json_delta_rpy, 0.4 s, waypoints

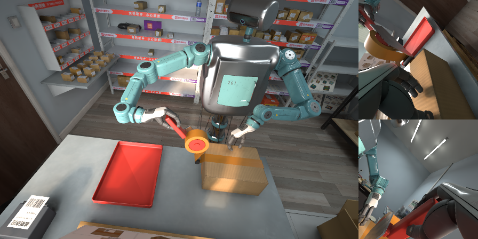R 444 -353 319, 13 78 -61, 7 61 79, 17, tips 14 29 124, 21 60 125, 5 63 125. L 396 -28 141, 27 3 -96, -26 97 -4, 40, tips 15 -19 124, 21 -74 125, 4 -74 125. Base. Camera 955 -363 797, -75 4 -66, -1 100 6

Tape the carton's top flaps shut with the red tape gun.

{"right": {"position": {"x": 1.1, "y": -1.7, "z": -4.7}, "rotation": {"roll": 4.5, "pitch": -0.4, "yaw": -0.1}, "grip": 0.02, "thumb": {"thumb_x": 5.8, "thumb_y": 28.1, "thumb_z": -10.1}, "index": {"index_x": -1.1, "index_y": -17.4, "index_z": -7.2}, "middle": {"middle_x": 0.1, "middle_y": -8.6, "middle_z": -3.5}}, "left": {"position": {"x": 0.3, "y": 0.7, "z": -10.0}, "rotation": {"roll": -0.7, "pitch": 0.3, "yaw": 0.2}, "grip": 0.40, "thumb": {"thumb_x": 4.1, "thumb_y": -2.2, "thumb_z": -0.6}, "index": {"index_x": 0.2, "index_y": 0.3, "index_z": 0.0}, "middle": {"middle_x": 0.0, "middle_y": -0.2, "middle_z": 0.1}}, "base": {"forward": 0.0, "left": -0.2, "turn_left": 0.0}}
